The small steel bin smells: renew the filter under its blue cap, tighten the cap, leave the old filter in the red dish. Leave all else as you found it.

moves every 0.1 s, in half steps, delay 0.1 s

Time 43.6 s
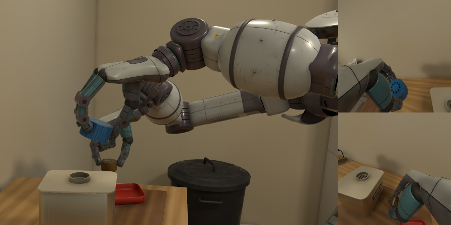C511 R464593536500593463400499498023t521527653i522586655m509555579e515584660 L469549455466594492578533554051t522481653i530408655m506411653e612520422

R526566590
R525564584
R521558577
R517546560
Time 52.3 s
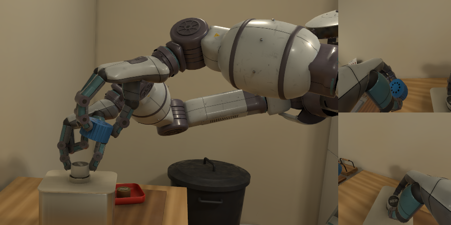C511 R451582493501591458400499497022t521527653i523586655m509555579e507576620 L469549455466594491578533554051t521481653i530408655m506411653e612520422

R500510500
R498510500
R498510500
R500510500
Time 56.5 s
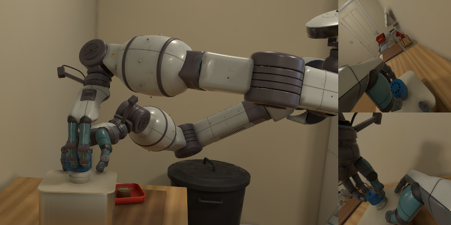C511 R450589509504552414400498494041t525517653i523601655m509555584e523606652 L453577491500600500498500600051t522481653i530408655m506412653e558524474

Rm500500504 L498530499
Rt496495500m500500503 L498526499
Ri498503500m500500502 L498522499
L498518499500506500500
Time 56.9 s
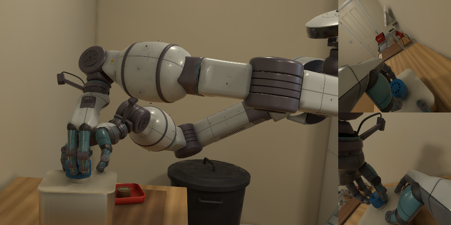C511 R450589509504552414400498494041t525516653i523601655m509554588e523606652 L453582491500600500498500600051t522481653i530408654m506412653e558526473

Rm500500501 L498516499500540500500e524494457
Ri499503500m500500501 L495512497502578500500e548488420
Rm500500501 L496510499502604500500e566490399
L496510501502614500500e570506398
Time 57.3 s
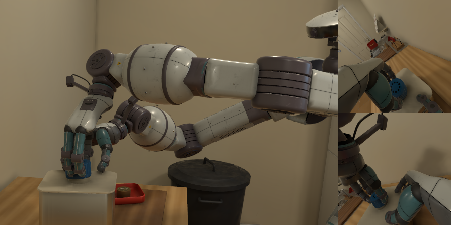C511 R451589509504552414400498494043t525515653i523602655m509554590e523605652 L452583491500600500525500597051t522481653i530408654m506412653e563525466

L497510505502614500500e573512404
L495508505502612501500e566516418
L496508507502602501500e555514437
Rm500500501 L496506507502594501500e542524453
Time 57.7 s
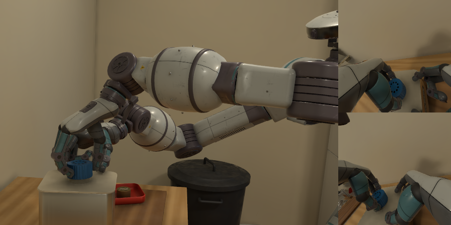C511 R451589509504552415400499494045t525514653i523603655m509554590e523606652 L452584491501600499586500551051t520480653i530407654m505410654e576526447

L496506507502586501500
L496508507504582499500
L498508507504578499500e502542491
L498508507502576500500
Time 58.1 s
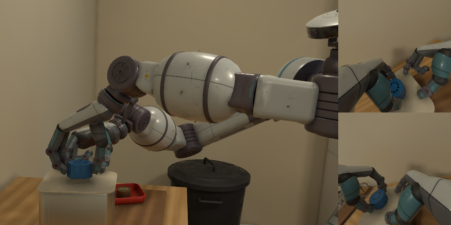C511 R451589508504552415400499494045t525514653i523603655m509554591e523606652 L452584491500600499600500491051t520480653i530408654m505410654e582532440

L498508507502576500500
L498508507502576500500e464562529
L498508507502578500500e455568544
L498508507501582498500e443548563
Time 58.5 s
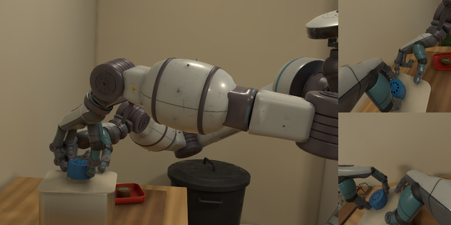C511 R451589509504552415400499494045t525514653i523603655m509554591e523606652 L452584492500600499581500441051t520481653i530408654m505410654e578541443

L498508507501578498500
L498506507500550498500
L499506506
Lt504487499
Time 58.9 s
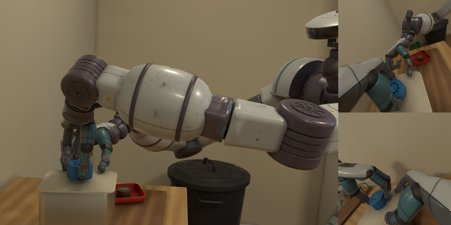C511 R450589509504552414400499494045t525513653i523603655m509554591e523606652 L451584492500600500544500410052t520482653i530410654m506411654e568547454

hold
L498502500500500500500
hold
hold
hold
L498502500
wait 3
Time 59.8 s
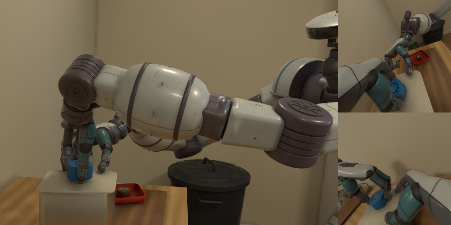C511 R451589509504552414400499494045t525513653i523603655m509554591e523606652 L451584492500600500543500410051t521482653i530409654m506411654e568547455

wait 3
L498502499
hold
L500502502t502494500i499504500
L501506504t499500500i500501500
L501506504t500501500i501500500m500499500
L500506502500498500500i500499500
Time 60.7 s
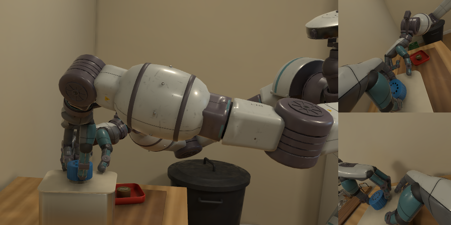C511 R451589509504552415400499494045t525513653i523603655m509554591e523606652 L451584492500600500543500410053t520484653i530409655m506411653e568547455

Lt501500500m500498500
L498504500502498500500t501500500i500498500m500498500
L498502500502480500500t501504500i500495500m500495500
L498502499500446500500i500494500m500492501
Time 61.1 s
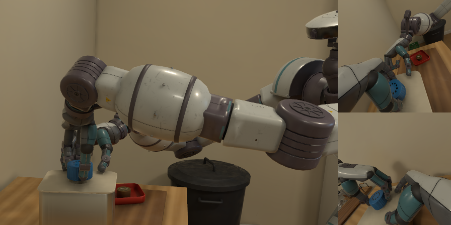C511 R451589509504552414400499494045t525513653i523603655m509554591e523606652 L452585493500600500545500411057t520485653i530407655m506409654e568548454

L499502496500422500500t502502500i500495500e554492435
L501502498500418500500t501499500m500496500
L502500500500422502500t500498500m500498500e544468454
L500502500500424502500t500497500i500499500
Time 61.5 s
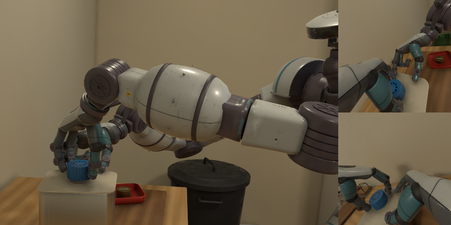C511 R451589509504552415400499494045t525513653i523603655m509554591e523606652 L452585492501600500583499445066t522487653i530401655m505401654e577546444

L500502498500424502500t500497500e520476481
L500504498500424502500
L498504499500422500500
L498500499500418500500
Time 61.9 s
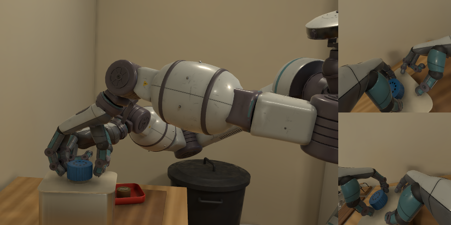C511 R451589509504552414400499494045t525513653i523603655m509554591e523606652 L452585492500600500600500496064t522485653i530401655m505400654e581541440

L498502500500414500500e469472532
L498502500498404500500
L498502499498394499500e443472568
L498504499498386499500
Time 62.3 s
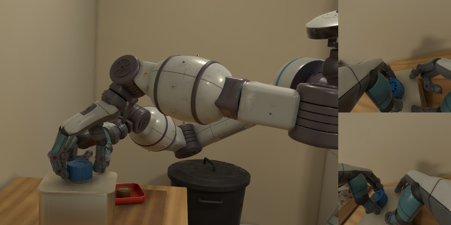C511 R451589509504552415400499494045t525513653i523603655m509554591e523606652 L452585492500600502582499557063t522484653i530400655m505400654e576536446

L498500499497384497500e424484603
L500502500497392497500
L500500500495406497500e437494602
L500504502497436497500
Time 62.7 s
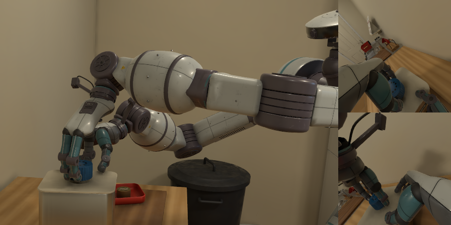C511 R451589509504552414400499494045t525513653i523603655m509554591e523606652 L452585492499600502518498598063t522484653i530400655m505400654e563533464

hold
L500502498
L501502496498498499500
hold
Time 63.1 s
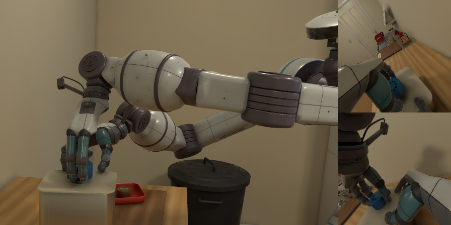C511 R451589509504552414400499494045t525513653i523603655m509554591e523606652 L452585492500600501498499600063t522484653i530400655m505400654e557533473

hold
hold
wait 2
L496504499
hold
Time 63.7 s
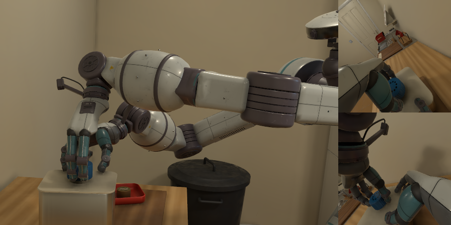C511 R451589509504552414400499494045t525513653i523603655m509554591e523606652 L452585492500600500498500600063t522484653i530400655m505400654e557533473

hold
hold
L500502498500502500500t500497500i500502500m500502500
Lt500495500i500505500m500505500
L498500499500502500500t500495500i500505500
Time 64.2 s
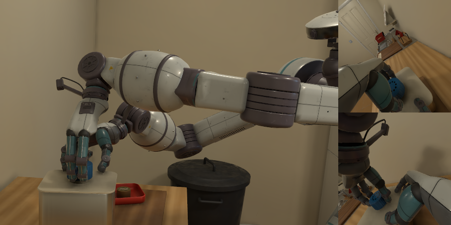C511 R451589509504552414400499494045t525513653i523603655m509554591e523606652 L452585492500600500498500600062t522484653i530401655m505401654e557534473

L498500499t500496500i500505500m500505500
L498502499500502500500t500501500i500499500m500505500
Lt500497500i500502500m501500500
L500502498502502500500t500492499i500505499m500500499
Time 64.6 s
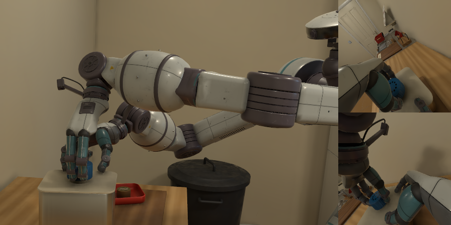C511 R451589509504552414400499494045t525513653i523603655m509554591e523606652 L452585491500600500499500600055t522481653i530405655m505407654e557533473

L498502499502508500500t501487499i500508499m500501499e508488490
L498500499500540500500t500489499m500502499
L496500499500574500500t501488499i500508499m500504500
L497500497500600500500e561494405
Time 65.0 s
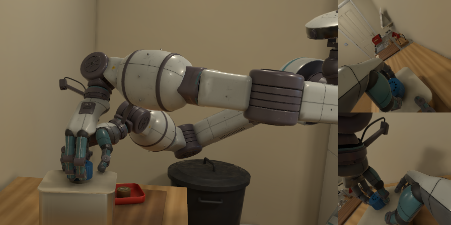C511 R451589509504552414400499494045t525513653i523603655m509554591e523606652 L452585492500600500511500599052t521479653i530405654m506406654e559532469

L496500499500610502500
L496500501502612501500e572510406
L496500501502610501500e565516420
L496500501502602501500e558508436
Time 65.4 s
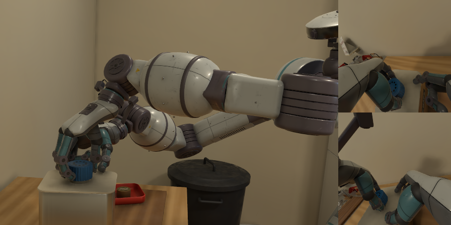C511 R451589509504552415400499494045t525513653i523603655m509554591e523606652 L452585491501600499575499566052t521479653i530406654m505408654e572532451

L496498501502594501500
L496498501502586501500e529524468
L494500501505582503500
L494498501504578501500
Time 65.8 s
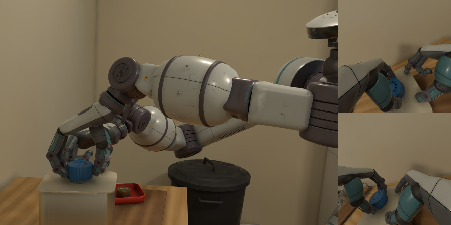C511 R451589509504552415400499494045t525513653i523603655m509554591e523606652 L452585491501600499600499504052t521479653i530406654m505408654e581535441

L494498501502576501500e491534506
L495498503502576501500
L497498503502576501500
L497500503502578500500
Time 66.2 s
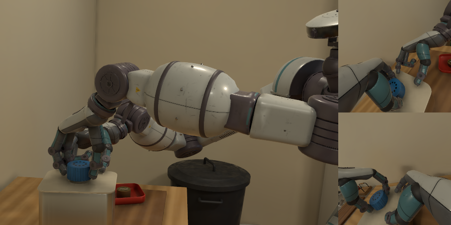C511 R451589508504552415400499494045t525513653i523603655m509554591e523605652 L452585492500600499587499451052t522480654i530407654m506408654e580542441

L497500503500582500500
L497500503502576500500
L497500503502546500500
hold
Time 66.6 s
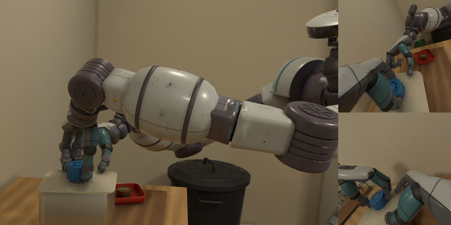C511 R451589509504552415400499494045t525513653i523603655m509554591e523605652 L452586492499600500549500413052t522480654i530407654m506408654e570548452

L497498503500502498500
hold
hold
L498502500
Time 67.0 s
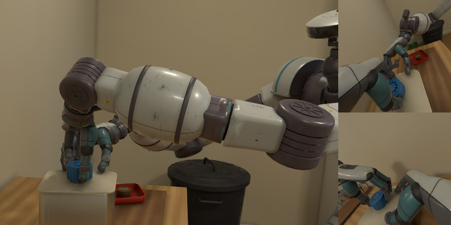C511 R451589509504552415400499494045t525513653i523603655m509554591e523605652 L452586492500600500542500409052t523480654i530407654m506409654e568547455

hold
hold
hold
L498502500
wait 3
L496500501t499489498i500506499m500501499
L497498503500498500500t500495500i500502500m500501500
Lt500501500i500499500m500500501
L496498501500498500500m500499500
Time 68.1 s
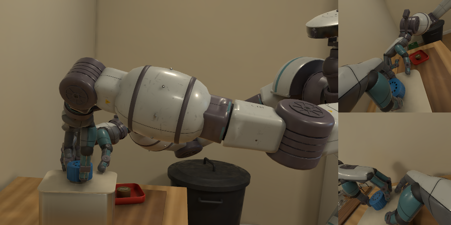C511 R451589509504552415400499494045t525513653i523603655m509554591e523605652 L452586492500600500543500410053t522481653i530407654m506408654e568548454

Li500499500
L498500500500492500500t500499500i500499500m500498500
L500500498500464500500t500501500i500497500m500497500
L500502498500432500500t500503500i500495500m500494500
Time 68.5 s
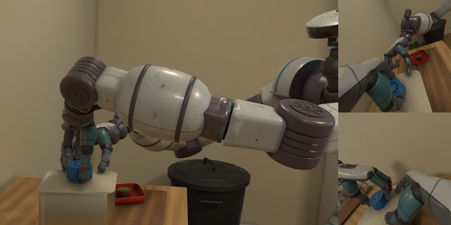C511 R451589509504552414400499494045t525513653i523603655m509554591e523605652 L452585492500600500545500411056t522483654i530405654m505407654e569547454

L501500498500420500500m500494500e557484437
L502500500502420501500t500501499
L500500500502422501500t500499499
L500504498500424502500
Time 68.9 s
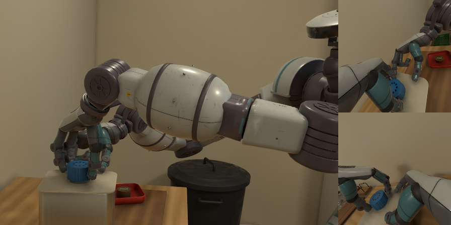C511 R451589509504552415400499494045t525513653i523603655m509554591e523605652 L452585492501600500583499444064t522486653i530401654m505401654e578545443

L498502499500424502500t499499500
L498502499500424500500
L498502499500420500500
L498502499498414500500
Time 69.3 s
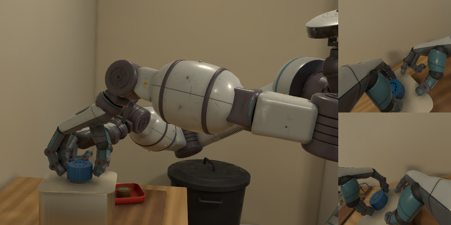C511 R451589509504552414400499494045t525513653i523603655m509554591e523606652 L452585492501600501600499496063t521484653i530401654m505400654e581539440

L500502500498408500500
L500502500498400499500e448472558
L498504500498390499500
L498502499498386499500e426480594
